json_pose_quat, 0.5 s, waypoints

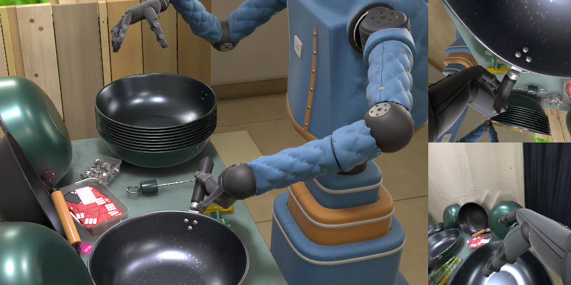R 550 -128 308, 6 76 -64, 99 4 15, 96, tips 17 -13 122, 29 106 124, 6 107 125, -18 107 121. L 487 257 122, 37 -92 -9, 52 13 84, 21, tips 16 -29 123, 25 -66 124, 6 -67 124, -14 -43 56. Camera 828 1543 1008, -24 -83 -51, -96 27 1
{"right": {"position": [0.550, -0.128, 0.308], "rotation": [0.256, -0.604, -0.675, -0.337], "gripper": 0.096, "thumb": [0.017, -0.013, 0.122], "index": [0.029, 0.106, 0.124], "middle": [0.006, 0.107, 0.125], "ring": [-0.018, 0.107, 0.121]}, "left": {"position": [0.487, 0.257, 0.122], "rotation": [0.673, 0.657, 0.334, -0.060], "gripper": 0.021, "thumb": [0.016, -0.029, 0.123], "index": [0.025, -0.066, 0.124], "middle": [0.006, -0.067, 0.124], "ring": [-0.014, -0.043, 0.056]}}

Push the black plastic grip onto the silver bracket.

{"right": {"position": [0.550, -0.127, 0.308]}, "left": {"position": [0.487, 0.258, 0.112], "rotation": [0.655, 0.683, 0.321, -0.032], "gripper": 0.006, "thumb": [0.018, -0.054, 0.114], "index": [0.024, -0.053, 0.120], "middle": [0.006, -0.052, 0.118], "ring": [-0.013, -0.043, 0.056]}}
